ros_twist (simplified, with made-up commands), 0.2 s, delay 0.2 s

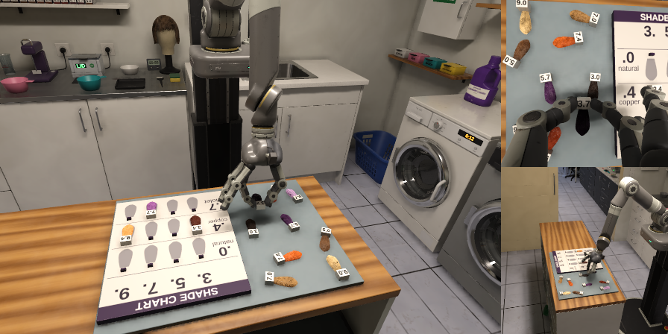R 581 11 90, 32 -7 -94, -7 -100 5, 21, tips 0 -24 176, 30 104 172, 0 20 178, -30 104 172. Base. Camera 1218 -209 617, -81 24 -53, 26 97 4

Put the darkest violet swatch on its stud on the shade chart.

twist: {linear: {x: -0.077, y: -0.205, z: 0.002}, angular: {x: -0.02, y: -0.01, z: 0.08}}
gripper: {position: 0.006}
thumb: {thumb_x: 0.000, thumb_y: 0.000, thumb_z: 0.000}
index: {index_x: 0.000, index_y: -0.006, index_z: 0.002}
middle: {middle_x: 0.000, middle_y: 0.000, middle_z: 0.000}
ring: {ring_x: 0.000, ring_y: -0.006, ring_z: 0.004}
cmd_vel: {linear: {x: 0.000, y: 0.000}, angular: {z: 0.00}}
